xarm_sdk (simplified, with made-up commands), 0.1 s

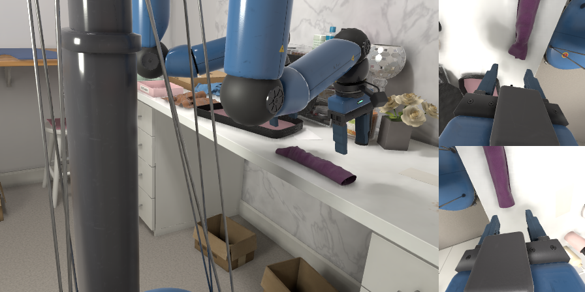R 414 -139 857, 26 0 -97, 97 1 26, 58. L 409 100 857, 26 0 -97, -97 -1 -26, 58. Base. Camera -302 -710 1126, 50 80 -32, 86 -51 6
right.set_servo_cartesian([413.9, -139.1, 857.4, 165.2, 0.2, 90.8])
right.set_gripper_position(522)
left.set_servo_cartesian([409.5, 100.1, 857.0, -165.2, -0.2, -89.5])
left.set_gripper_position(526)
base.move(0.0, 0.0, 0.0)

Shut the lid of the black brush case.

right.set_servo_cartesian([413.9, -138.5, 857.5, 165.2, 0.3, 90.8])
left.set_servo_cartesian([409.4, 100.6, 856.9, -165.2, -0.3, -89.5])
base.move(-0.1, 9.8, 0.0)
